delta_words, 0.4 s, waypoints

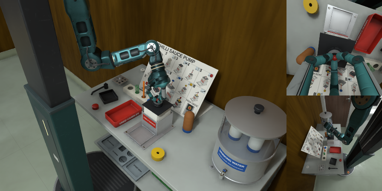R 74 728 887, 0 100 0, -46 0 89, 10, tips 0 -13 152, 13 7 152, -12 7 152. Base. Camera 907, 0 62 78, 100 -1 0

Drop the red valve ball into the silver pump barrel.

R up 4 open 5t500497500i502501500m498501500
